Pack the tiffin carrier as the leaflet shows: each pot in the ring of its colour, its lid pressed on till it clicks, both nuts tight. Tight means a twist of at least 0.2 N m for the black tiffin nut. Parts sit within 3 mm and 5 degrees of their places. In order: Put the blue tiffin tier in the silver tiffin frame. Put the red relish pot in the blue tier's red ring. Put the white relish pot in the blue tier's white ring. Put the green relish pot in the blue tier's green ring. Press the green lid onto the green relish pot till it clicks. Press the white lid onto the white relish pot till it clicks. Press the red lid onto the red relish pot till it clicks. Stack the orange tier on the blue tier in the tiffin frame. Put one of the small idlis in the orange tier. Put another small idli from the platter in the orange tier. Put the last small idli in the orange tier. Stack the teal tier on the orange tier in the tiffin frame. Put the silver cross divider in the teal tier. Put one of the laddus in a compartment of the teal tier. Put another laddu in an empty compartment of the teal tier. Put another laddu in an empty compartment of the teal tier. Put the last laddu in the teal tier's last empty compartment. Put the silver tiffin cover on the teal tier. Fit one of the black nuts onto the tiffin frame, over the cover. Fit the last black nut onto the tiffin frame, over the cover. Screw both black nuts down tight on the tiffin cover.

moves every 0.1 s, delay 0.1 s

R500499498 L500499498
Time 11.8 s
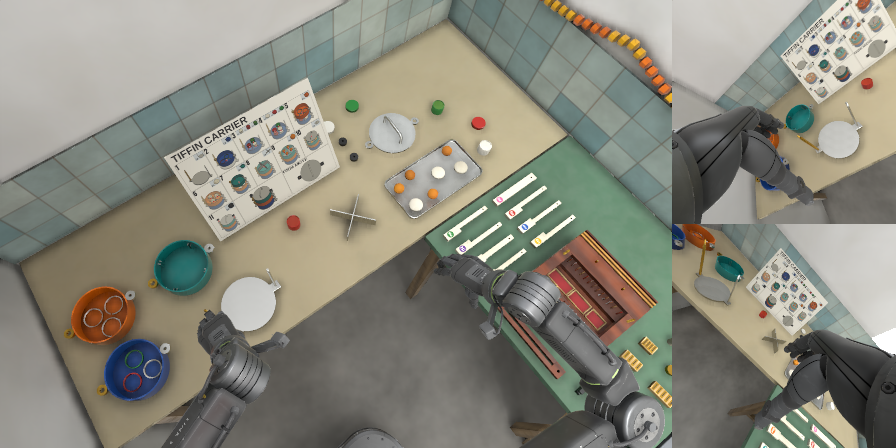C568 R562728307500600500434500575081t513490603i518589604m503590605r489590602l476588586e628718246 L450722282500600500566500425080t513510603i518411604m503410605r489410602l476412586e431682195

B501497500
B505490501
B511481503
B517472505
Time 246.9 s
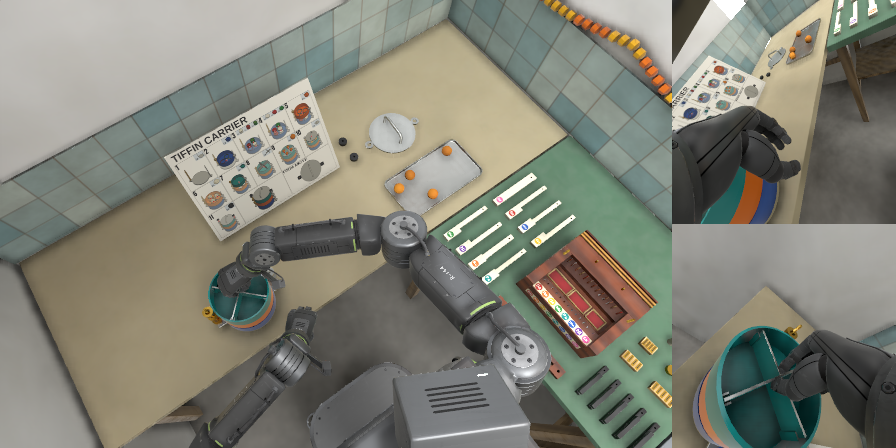C568 R441772315496600499411496454000t512529604i515545606m505537556r491535550l483531546e536719329 L484774293500600500481500402024t513479604i517443605m504442605r490442602l477440592e431747215

hold
Rt501506498i501493498
Rt500502499i500498499
Rt500499500i500501500
Rt500499500
Rt500498500i500502500
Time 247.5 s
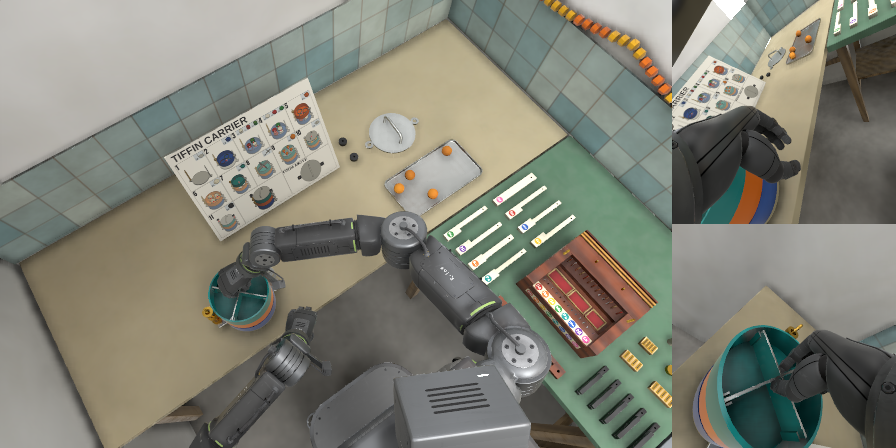C568 R441773315496600499411496454002t512527604i515547606m505537556r491535550l483531546e535719329 L484774293500600500481500402024t513479604i517443605m504442605r490442602l477440592e431747215

Rt500498500i500502500
Rt500494500i499507499m500500501r500500501l500500501
Rt500494500i498510499m500500504r500499503l500501502
Rt501497500i499508500m500500505r500499504
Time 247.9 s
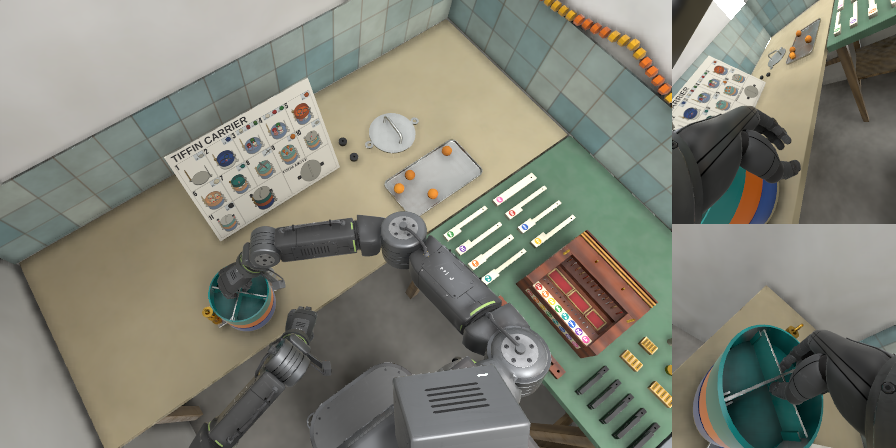C568 R441773315496600499411496454010t512522604i514553605m505536557r491534551l483531547e535719329 L484774293500600500481500402024t513479604i517443605m504442605r490442602l477440592e431747215

Ri499504500m500500504r500500504l500501502
Rr500500502l500501502
R502494500m500500502r500500502
R502488500
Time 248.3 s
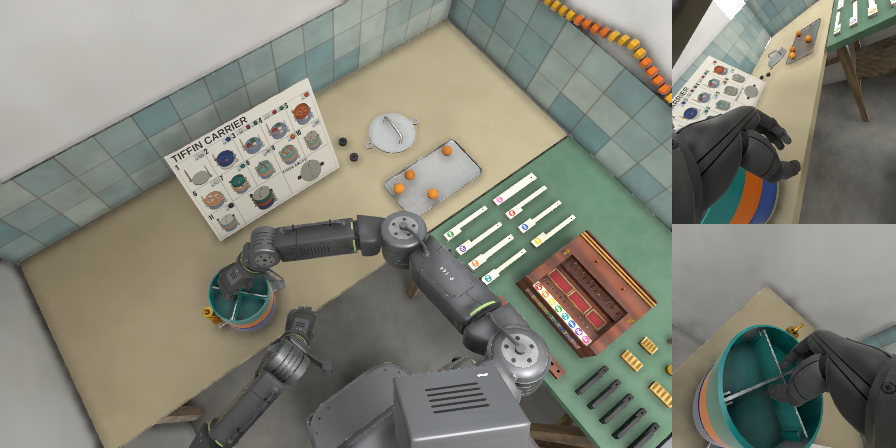C568 R441772315496600499411496454013t513522604i513557605m505536561r492534555l482533550e536719329 L484774293500600500481500402024t513479604i517443605m504442605r490442602l477440592e431747215

R502475500e500485505
R504464501500501500500e502480508 L500498500
R514459509500506500500e515475515 L495494504e492490505
R526461519500511500500e529476521 L487488509e485480509
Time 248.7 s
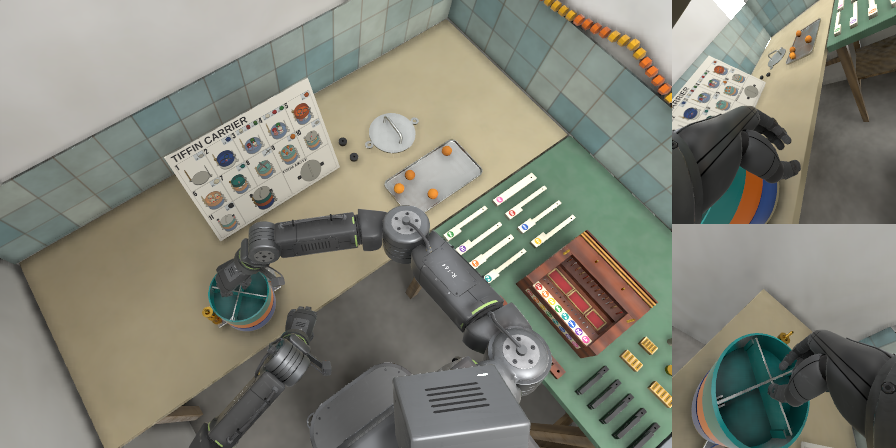C568 R442763315496600499411496455013t513522604i513557605m505536562r492534555l482533550e537714332 L483774293500600500481500402024t513479604i517443605m504442605r490442602l477440592e431747215

R539476530500516500500e543482524 L476479518e476465514
R548493537499520499500e551490523 L465471526e475460515
R553507540499522499500e556496520 L457464531
R554512541500523499500 L453460534
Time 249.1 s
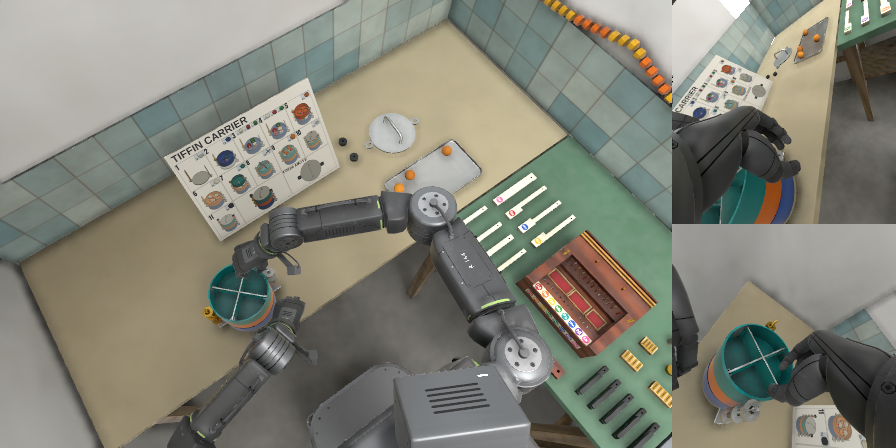C568 R455758326496600500403496475013t513522604i513557605m505536562r492534555l482533550e553709340 L473766301500600500481500402024t513479604i517443605m504442605r490442602l477440592e423735219

R554513541500523499500 L451458534
R554514541500522499500 L451458534e489467516
R554514541500522499500 L451459534e489464517
R554514541500522499500 L451459534
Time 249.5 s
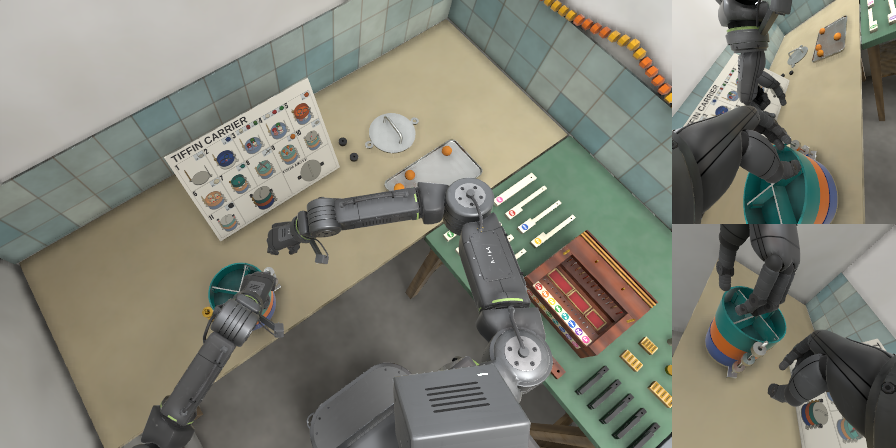C568 R473763340497600501400497500013t513522604i513557605m505536562r492534555l482533550e571709343 L457753312500600500481500402024t513479604i517443605m504442605r490442602l477440592e419725224

R554515541500523499500 L450459534
R554515542500523499500 L451458534e498469524
R554514542500523499500 L451459534e500467527
R554514541500523499500 L451459534e502465528
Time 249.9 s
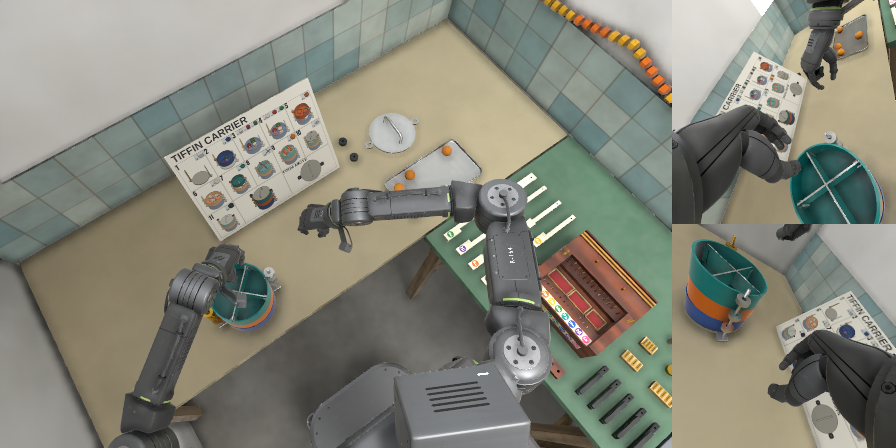C568 R490768354498600501403498526013t513522604i513557605m505536562r492534555l482533550e587710342 L441740324500600500481500402024t513479604i517443605m504442605r490442602l477440592e418714231

R554514541500523500500 L451460533e505465531
R554514541500523500500 L453461532e508465531
R553514541500523499500 L461468526
R554514541500523499500 L471476519
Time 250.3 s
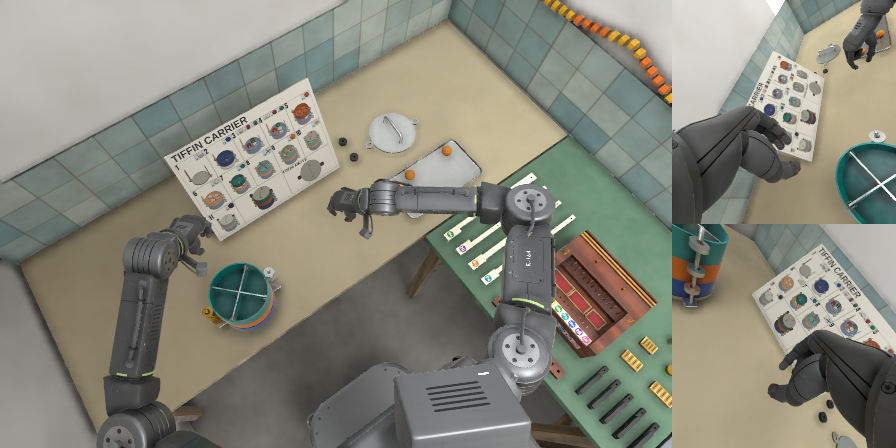C568 R508773368498600501413498550013t513522604i513557605m505536562r492534555l482533550e600711339 L425727334501600500481500402024t513479604i517443605m504442605r490442602l477440592e420703240

R553514542500523499500 L483486510
R553514541500522499500 L492493504500499501500e504492509
R553513541500522499500 Le502496505
R554513541500523499500
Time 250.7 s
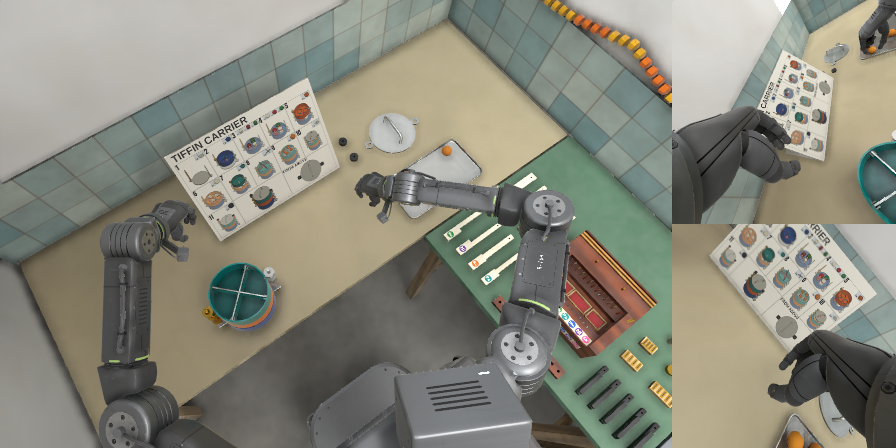C568 R525777382499600501429499570013t513522604i513557605m505536562r492534555l482533550e607711336 L421724337500600500481500402024t513479604i517443605m504442605r490442602l477440592e421700244

R553513541500523500500
R551514539500522500500
R544520534500519499500e501503499
R535526527500515499500
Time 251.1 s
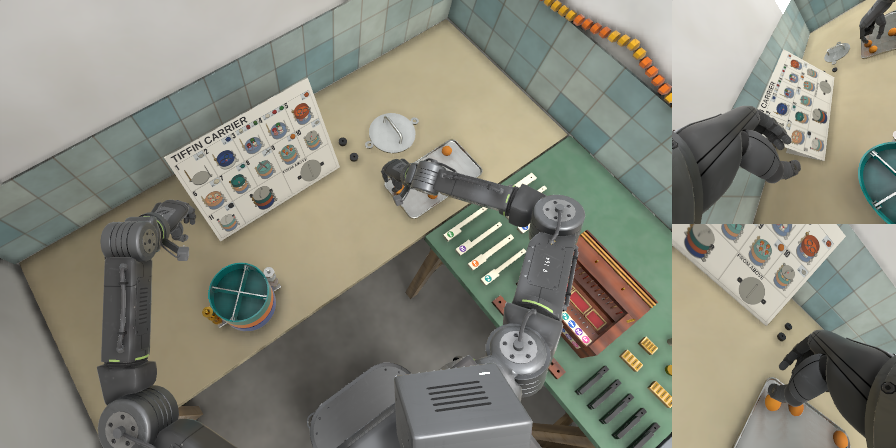C568 R542783396499600500448500586013t513522604i513557605m505536562r492534555l482533550e611711334 L421724337500600500481500402024t513479604i517443605m504442605r490442602l477440592e421700244

R522528517501510499500
R512526508
R504518502
hold
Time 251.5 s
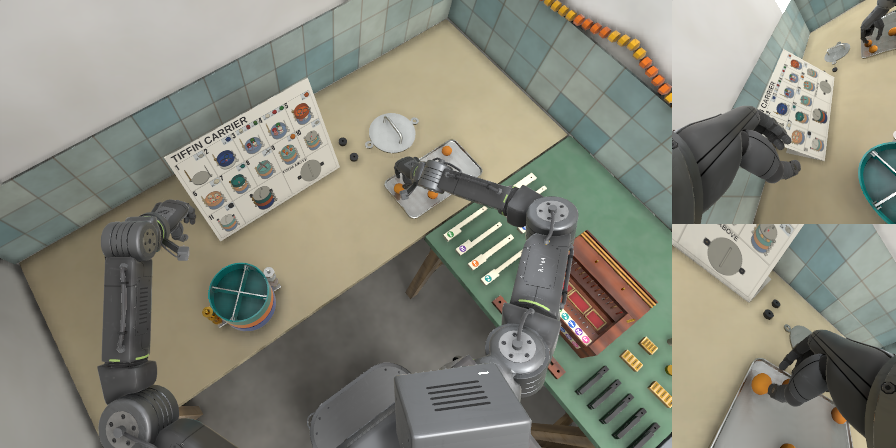C568 R547791400500600500456500590013t513522604i513557605m505536562r492534555l482533550e609714334 L421724338500600500481500402024t513479604i517443605m504442605r490442602l477440592e421700244

hold
hold
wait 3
R499499498
R498498498
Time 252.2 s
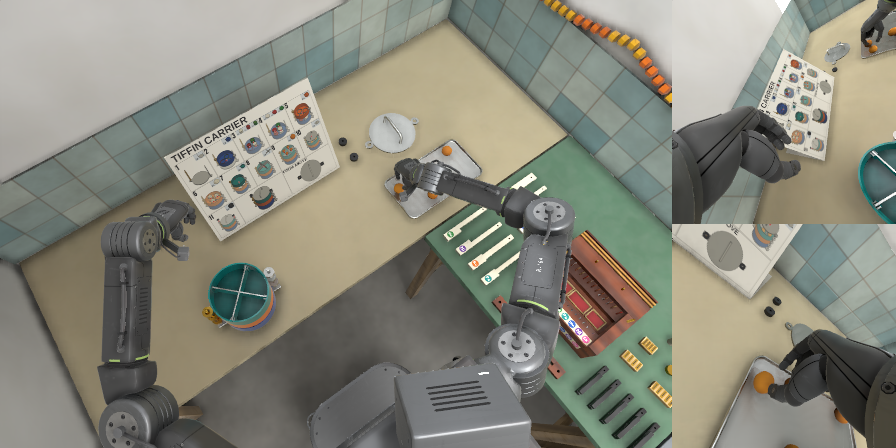C568 R547792400500600501456500590013t513522604i513557605m505536562r492534555l482533550e609715334 L421724337500600500481500402024t513479604i517443605m504442605r490442602l477440592e421700244

hold
hold
hold
Rt500496500i500503500
Rt500491500i500509500
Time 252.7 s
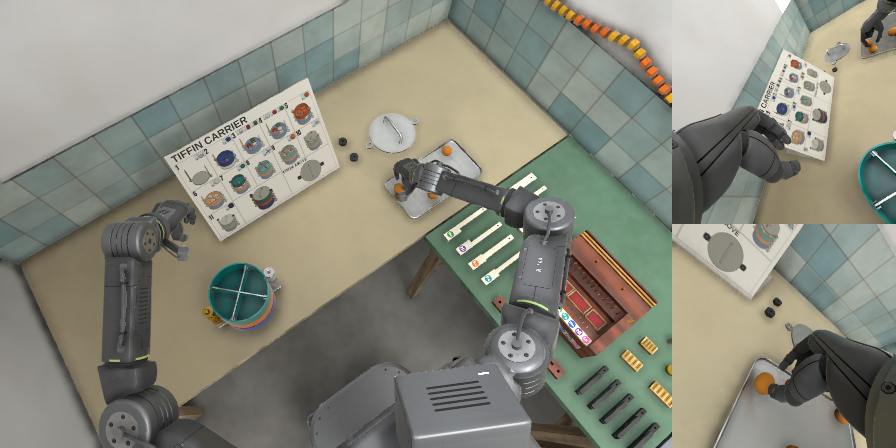C568 R547792400500600501456500590014t513521604i513558605m505536562r492534555l482533550e608715334 L421724337500600500481500402024t513479604i517443605m504442605r490442602l477440592e421700244

Rt500490500i500510500
hold
hold
hold
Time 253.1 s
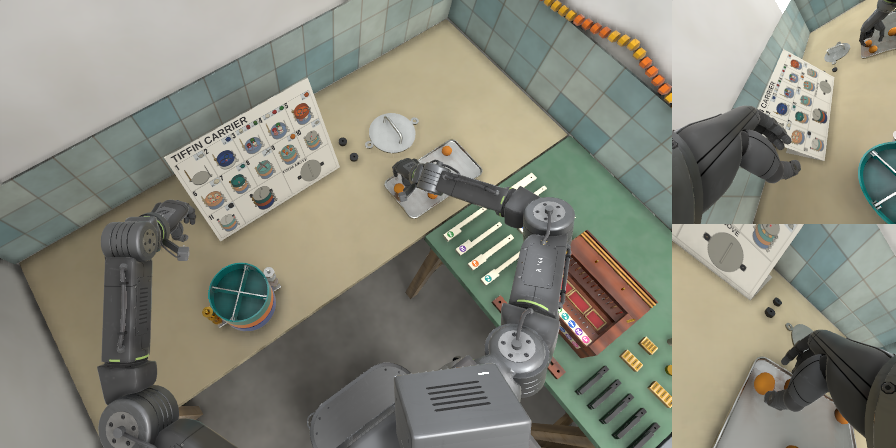C568 R547792400500600501456500590028t513511604i513568605m505536562r492534555l482533550e608715334 L421724337500600500481500402024t513479604i517443605m504442605r490442602l477440592e421700244

R500500498
R499505498
R499510498
R498515498
R498518498499500500500
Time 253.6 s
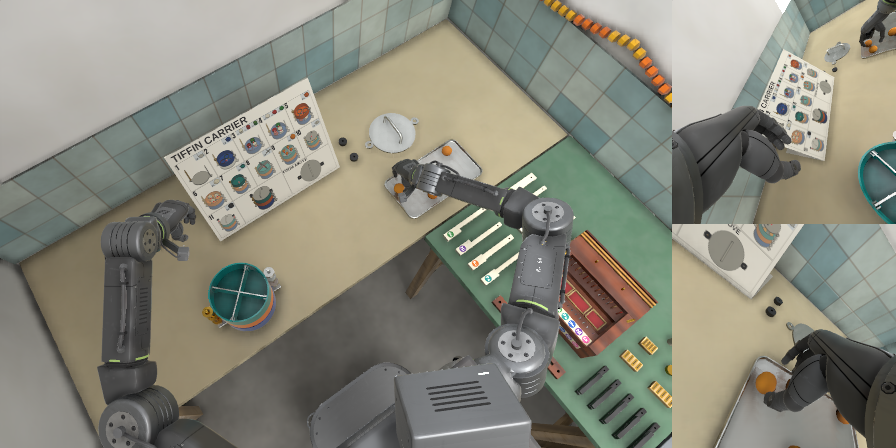C568 R547794400500600501456500590029t513511604i513568605m505536562r492534555l482533550e607716335 L421724337500600500481500402024t513479604i517443605m504442605r490442602l477440592e421700244

R499517498
R499514499
R500509499
hold
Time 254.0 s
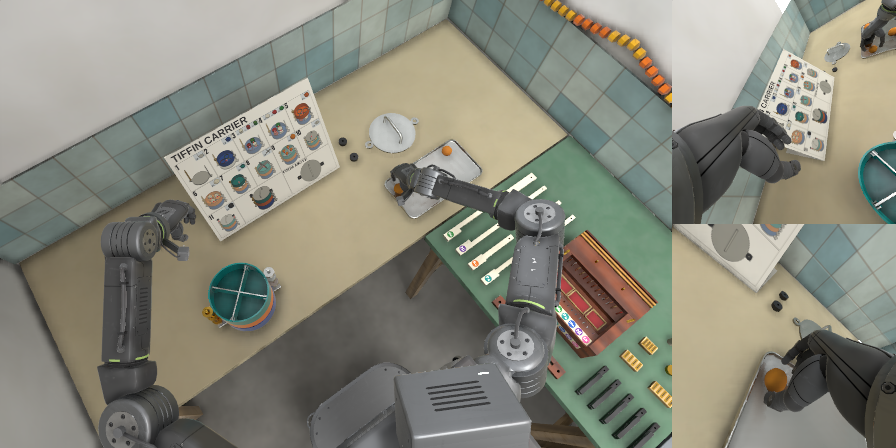C568 R546800400500600499456501590029t513511604i513568605m505536562r492534555l482533550e605719335 L421724337500600500481500402024t513479604i517443605m504442605r490442602l477440592e421700244

hold
hold
hold
Rt500506500i500495500
hold
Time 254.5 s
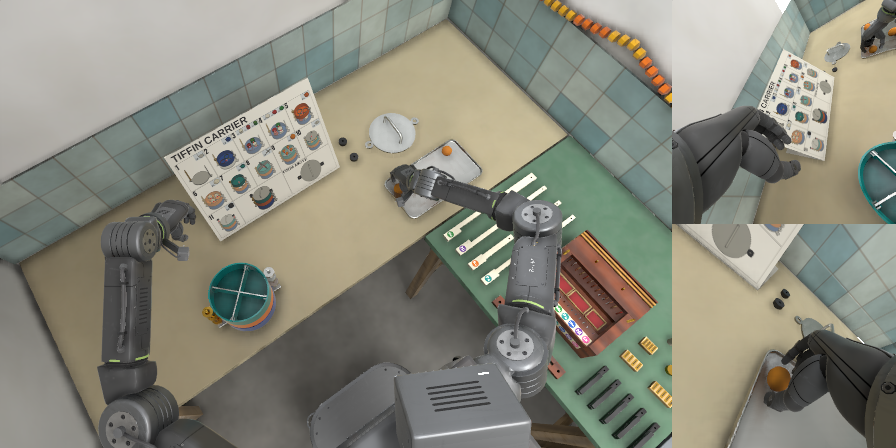C568 R546801400500600500456501590027t513512604i513567605m505536562r492534555l482533550e605719335 L421724337500600500481500402024t513479604i517443605m504442605r490442602l477440592e421700244

Ri500495500
Rt500504500i500495500
Rt500504500i500496500
Ri500496500
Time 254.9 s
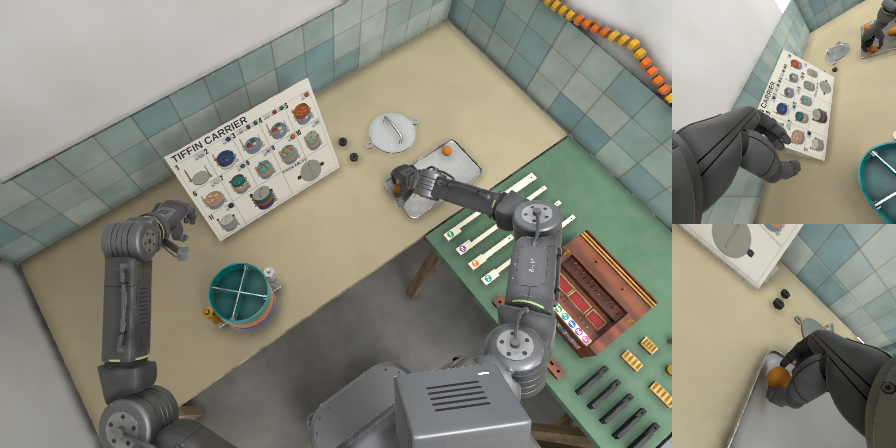C568 R546801400500600500456501590018t513518604i513560605m505536562r492534555l482533550e605719335 L421724337500600500481500402024t513479604i517443605m504442605r490442602l477440592e421700244

Rt500504500i500496500
Rt500501500i500499500
Rt500505499i500495499m500500499r500500499l500500499
Rt501508498i501491498m500500497r500500497l500500498
R500496498l501500498
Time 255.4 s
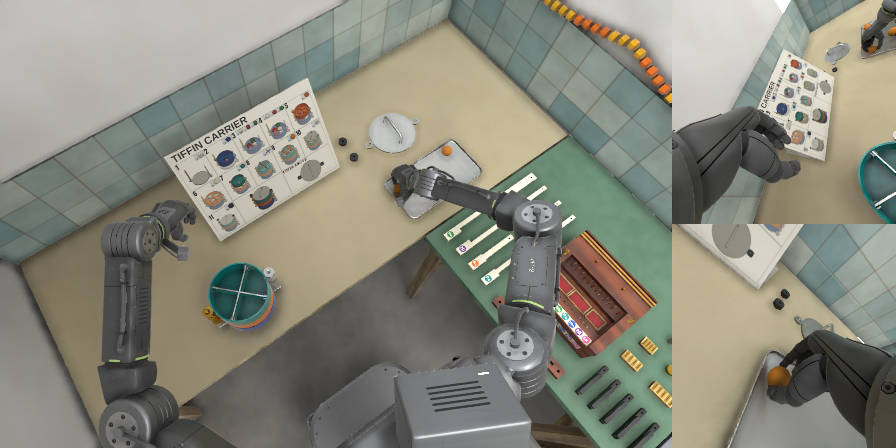C568 R546801400500600500456501590015t513520604i513559605m505536561r492534554l482533549e605719335 L421724337500600500481500402024t513479604i517443605m504442605r490442602l477440592e421700244

R500491498t500509498i501491498m500500497r500500498l501500498
R500480498m500500497r500500498l501500498
R500467498r500500498l500500498
R500453498m500500497r500500498l500500498
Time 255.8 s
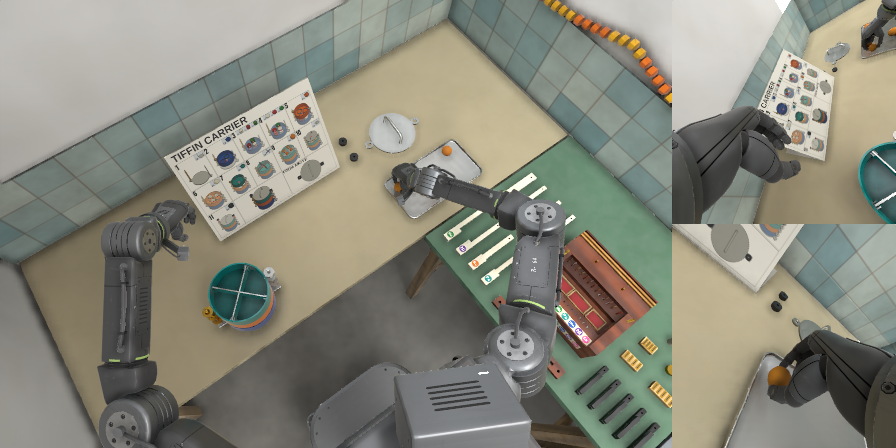C568 R546796400500600500456500590015t512520604i513558605m505536557r492534551l483533547e607717335 L421724337500600500481500402024t513479604i517443605m504442605r490442602l477440592e421700244

R499441498
R497434495t501509498m500500498r500500498l500500498e515473498
R492430492
R485432486m500501498r500501498l500501498
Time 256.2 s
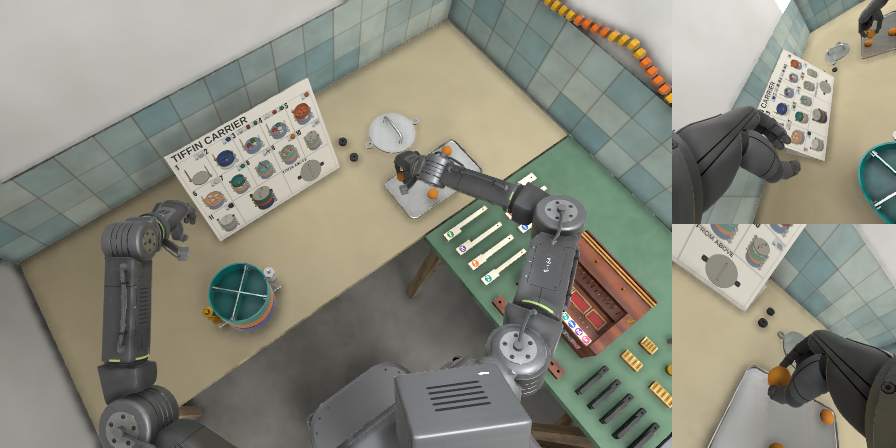C568 R545776399500600500456500590015t512520604i513558605m505537555r492533549l482533544e613709334 L421724337500600500481500402024t513479604i517443605m504442605r490442602l477440592e421700244

R476437479500499500500
R466446471
R458457465
R452469460500499500500i501491498r500501499l500501499
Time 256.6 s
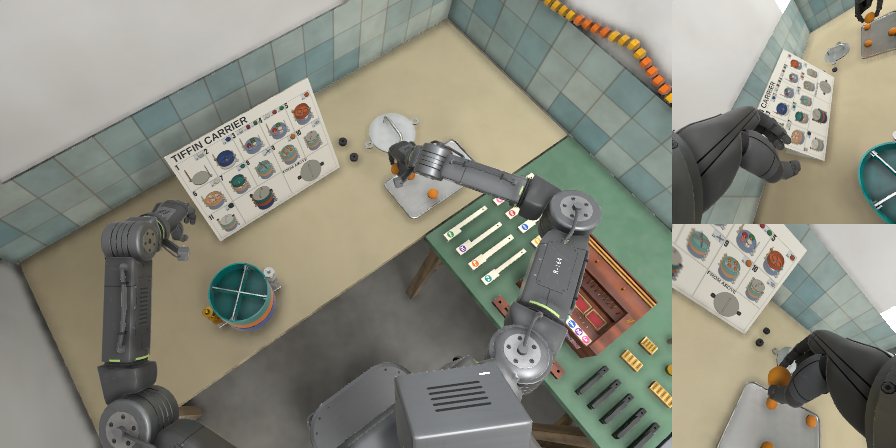C568 R536758391500600500456500590015t512520604i513558605m505538553r492534548l482534543e613704334 L421724337500600500481500402024t513479604i517443605m504442605r490442602l477440592e421700244

R447480456e472498514
R445490455e467501515
R444496454499499500500e461501516
R444500454
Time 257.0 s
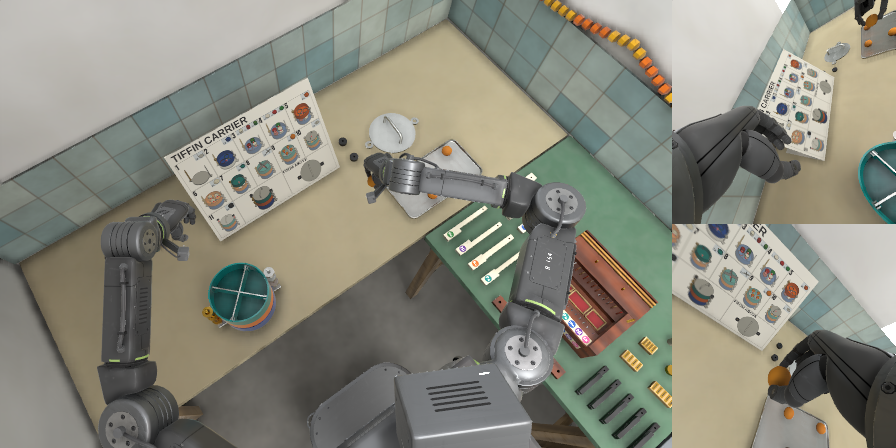C568 R518753377500600500455500589015t512520604i513558605m505538553r492535547l482535542e603704339 L421724337500600500481500402024t513479604i517443605m504442605r490442602l477440592e421700244

R444501454500498500500
R444501453e448497513
R444501453500498501500e443487511
R444500453e440474509
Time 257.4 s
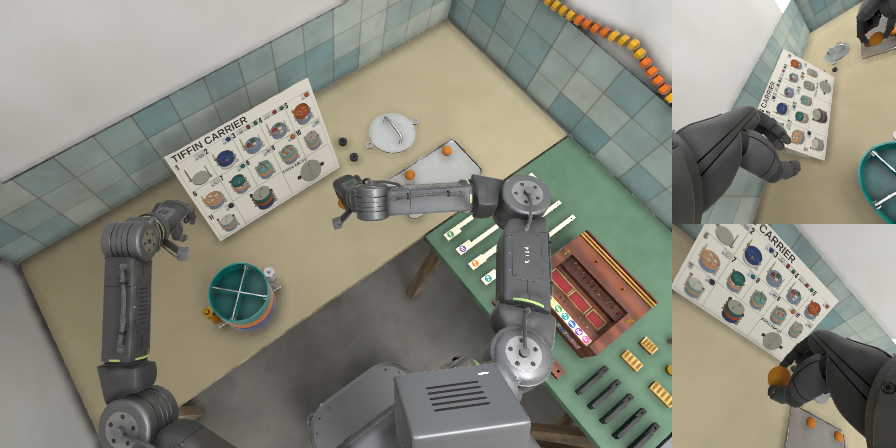C568 R500754363500600500453500588015t512520604i513558605m505538553r492535547l482535542e587703343 L421724337500600500481500402024t513479604i517443605m504442605r490442602l477440592e421700244

R444501454e435470504 Le501500502
R445501454500499500500e432467499
R446501455e428466492
R446500455500499500500e427464485
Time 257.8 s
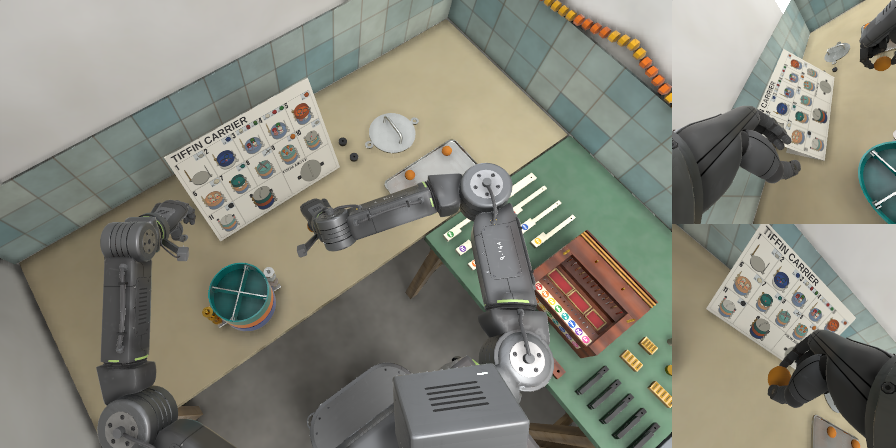C568 R481754348500600500452500588015t512520604i513558605m505538553r492535547l482535542e566693343 L421724337500600500481500402024t513479604i517443605m504442605r490442602l477440592e421700243

R446500455e427467478
R445500454500499500500e429472472
R445501454e432480467
R446501455500499501500e438493466
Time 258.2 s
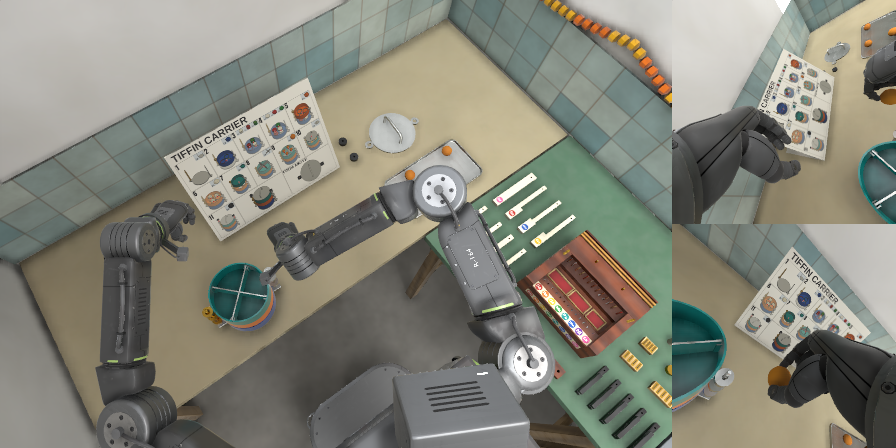C568 R463755333500600500452500588015t512520604i513558605m505538553r492535547l482535542e542683335 L420724337500600500481500402024t513479604i517443605m504442605r490442602l477440592e421700243

R446501455500498501500e442506465
R446501455e450523468
R446501454e453537467
R450504458500499501500e458547467
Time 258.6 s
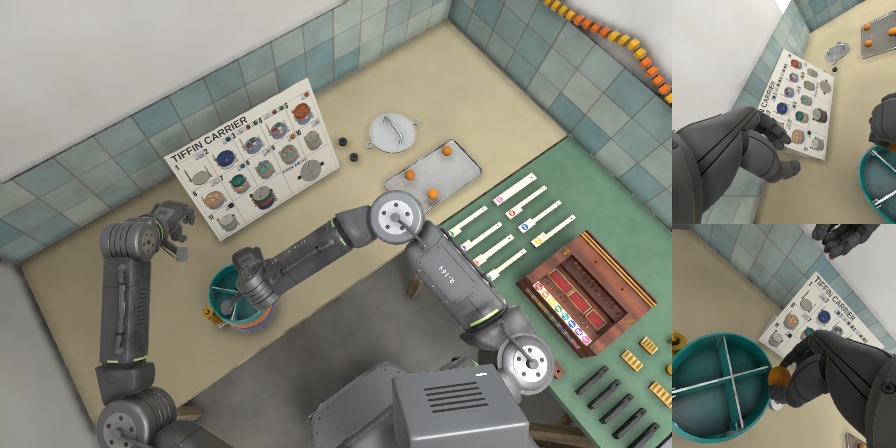C568 R445755319500600500450500587015t512520604i513558605m505538553r492535547l482535542e525688324 L420724337500600500481500402024t513479604i517443605m504442605r490442602l477440592e421700243

R458512464
R470519474e475541472
R483524484e484538480
R494521493e494531490
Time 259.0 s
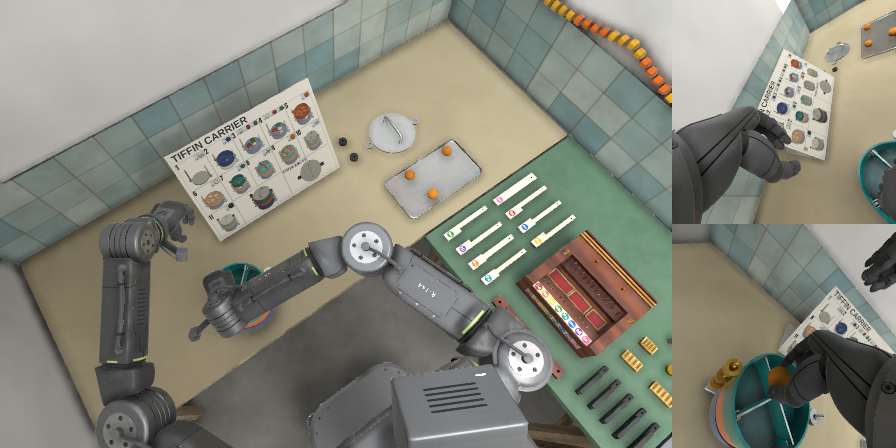C568 R432760308500600500450500587015t512520604i513558605m505538553r492535547l482535542e515701314 L420724337500600500481500402024t513479604i517443605m504442605r490442602l477440592e421700243

R500514499e498520496
hold
R502502500
hold
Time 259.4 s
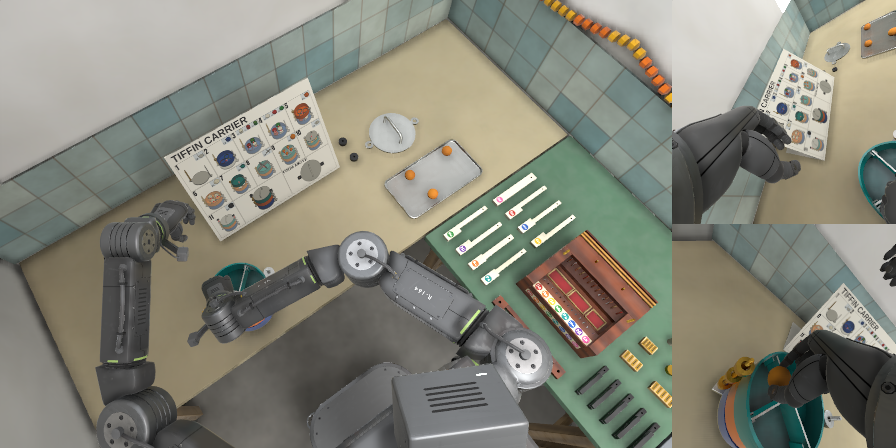C568 R432764308500600500450500587015t512520604i513558605m505538553r492535547l482535542e515705314 L421724337500600500481500402024t513479604i517443605m504442605r490442602l477440592e421700244

hold
hold
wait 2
R503500501
hold
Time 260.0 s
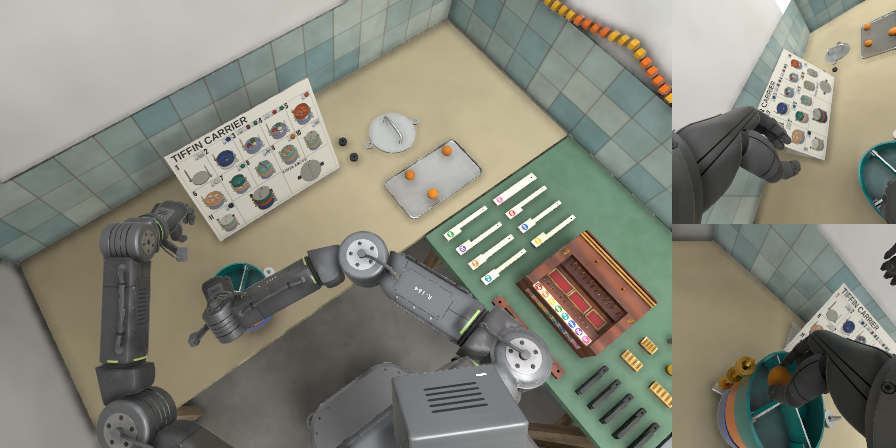C568 R432764308500600500450500587015t512520604i513558605m505538553r492535547l482535542e515705314 L420724337500600500481500402024t513479604i517443605m504442605r490442602l477440592e421700244

hold
R503499500
hold
R502499500
hold
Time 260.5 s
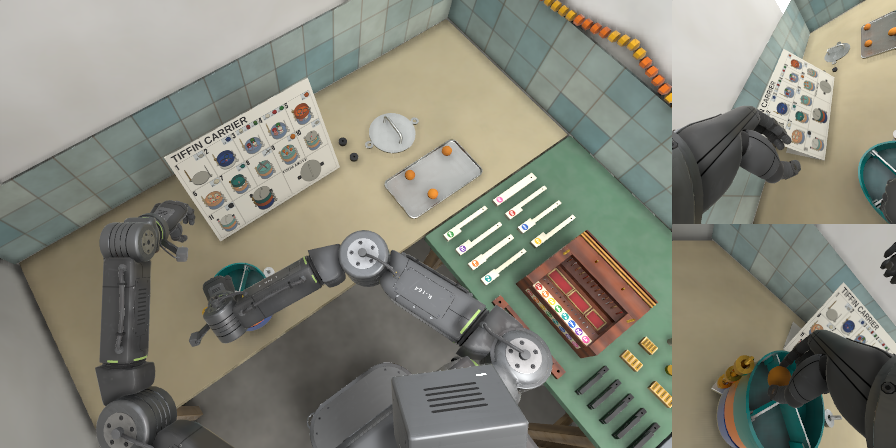C568 R432764308500600500450500587015t512520604i513558605m505538553r492535547l482535542e515705314 L420724337500600500481500402024t513479604i517443605m504442605r490442602l477440592e421700244

R502501500
R502503500
R502508500t502508499r499501500
R502513501
R502519500e499519495
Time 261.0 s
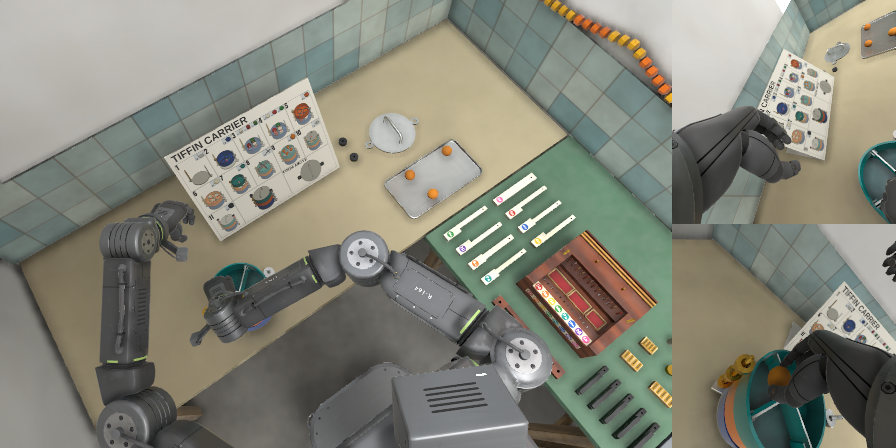C568 R433766309500600500450500587015t513520604i513558605m505538553r491536547l482535542e515707314 L420724337500600500481500402024t513479604i517443605m504442605r490442602l477440592e421700244

R502523500e500524494
R502522499e501523494
R502518500e501519495
R502511499e500513496
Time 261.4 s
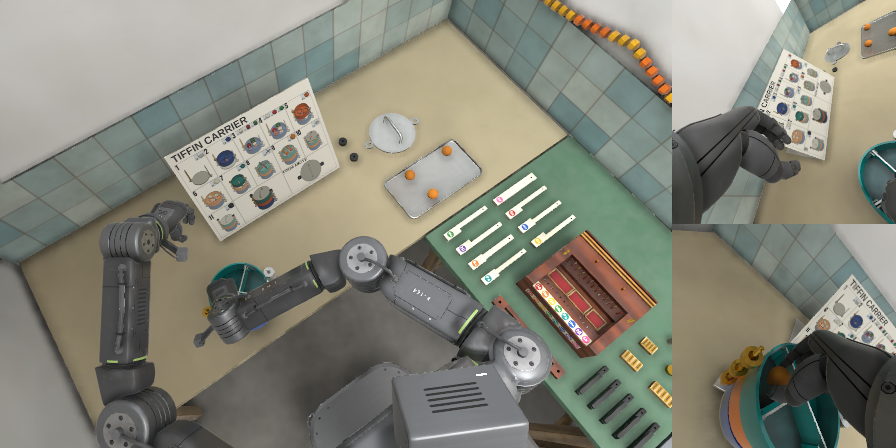C568 R433773309500600500450500587015t514520605i513558605m505538553r491536547l482535542e516714313 L420724337500600500481500402024t513479604i517443605m504442605r490442602l477440592e421700243

hold
hold
hold
Rt500508498
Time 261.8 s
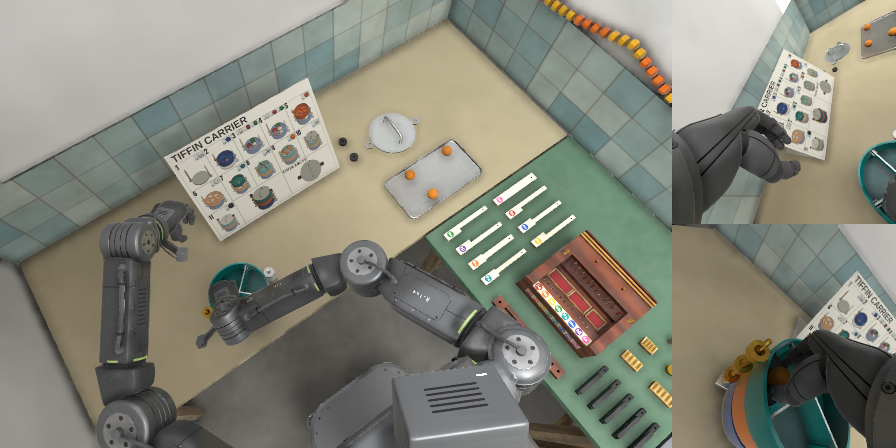C568 R433775309500600500450500587016t513520604i513558605m505538553r491536547l482535542e516715312 L420724337500600500481500402024t513479604i517443605m504442605r490442602l477440592e421700243

Rt500504499i501496499
Rt500499500i500501500
hold
Rt500498500i500501500
Rt500498500i500502500
Rt500497500i500503500
Rt500497500i500503500
hold
Ri500502500
hold
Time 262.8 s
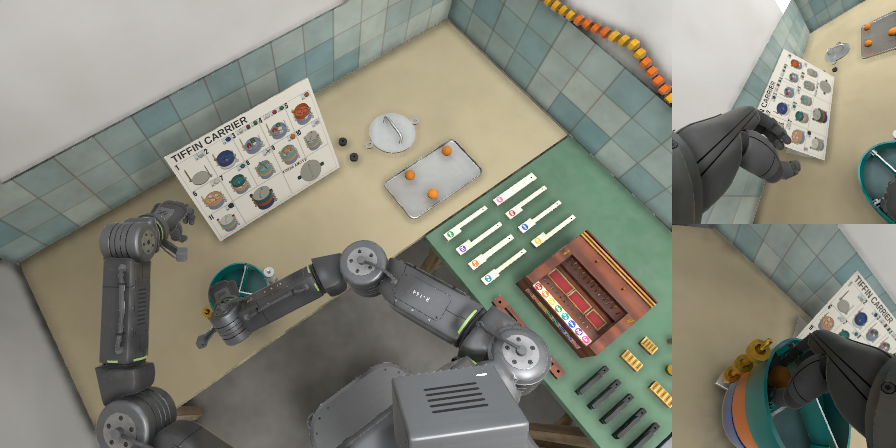C568 R433775309500600500450500587023t513515605i513563605m505538553r491536547l482535542e516715312 L420724337500600500481500402024t513479604i517443605m504442605r490442602l477440592e421700243

R501496500
R501490500
R502479500
R503466501
R509461506500499500500m500500501r500500501l500500501e504474514
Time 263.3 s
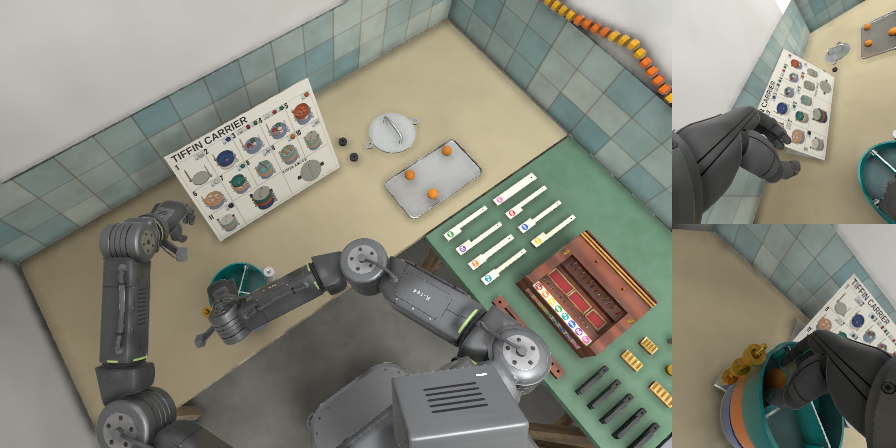C568 R433770309499600500450500587023t513515605i513564605m505538553r491536547l482535542e516713314 L420724337500600500481500402024t513479604i517443605m504442605r490442602l477440592e421700243

R519464514500498500500m500499504r500498503l501498502e514470524
R531473524500497500500m500500505r501498503l500499503e527471534
R543483534500496500500m500500505r501498504l501498504e537469540
R552490542500495499500m500500505r500500505l500499505e547470542 Le501500503
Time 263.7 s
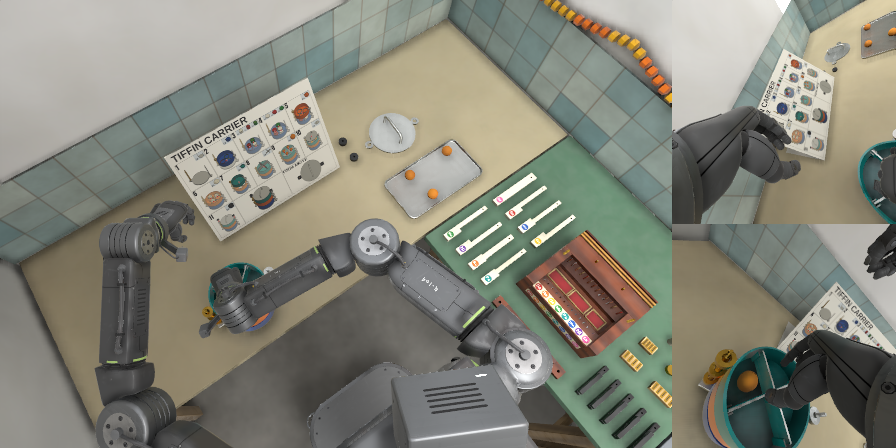C568 R440760315499600501447499585023t513515605i513564605m505537558r492534551l482533546e524703323 L420724337500600500481500402024t513479604i517443605m504442605r490442602l477440592e421700244

R557495545500494499500r500500504e554476541
R559496546499494499500e560485539
R559497546499494499500m500500501r500500501e564491533
R559497547500494499500r500500501e565491528
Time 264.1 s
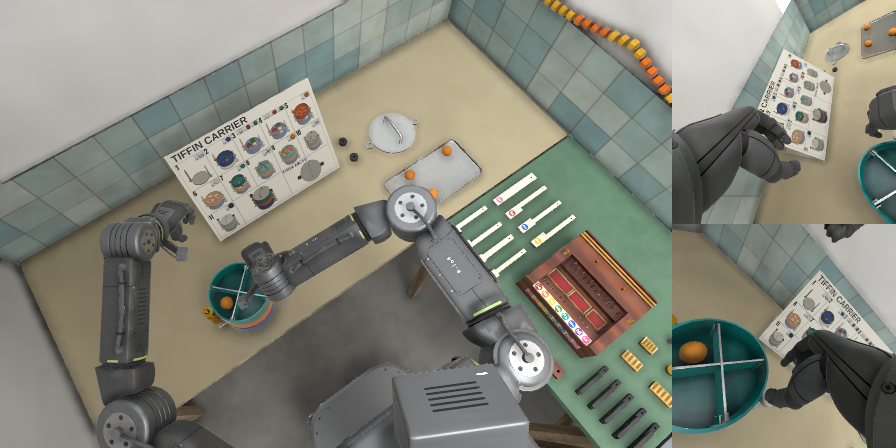C568 R458759330499600500442499581023t513515605i513564605m505537562r492534555l482532549e542696337 L420724337500600500481500402024t513479604i517443605m504442605r490442602l477440592e421700243

R559497547500494499500l501500501
R559497547500494499500
R558496546500494499500
R558496546500494499500e566496507
